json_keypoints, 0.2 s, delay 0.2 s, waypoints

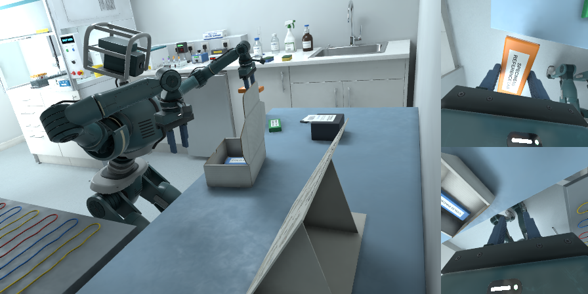R 377 -255 178, -7 3 -100, -37 -93 -1, 36. L 358 569 146, 2 16 -99, -14 -98 -16, 57. Base. Camera 897 -1090 546, -39 84 -37, 92 36 -15
{"right": {"points": [384.7, -259.3, 297.6, 387.3, -229.0, 178.2, 366.4, -281.4, 177.7]}, "left": {"points": [356.0, 549.6, 264.5, 352.8, 531.2, 139.9, 364.0, 606.5, 152.4]}, "base": [0.0, 0.0, 0.000]}

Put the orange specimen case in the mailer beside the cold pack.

{"right": {"points": [464.7, -328.2, 324.1, 470.6, -296.3, 206.1, 433.3, -327.3, 205.8]}, "left": {"points": [369.9, 439.2, 266.2, 367.3, 423.6, 141.8, 379.8, 494.4, 154.1]}, "base": [0.0, -0.3, 0.001]}
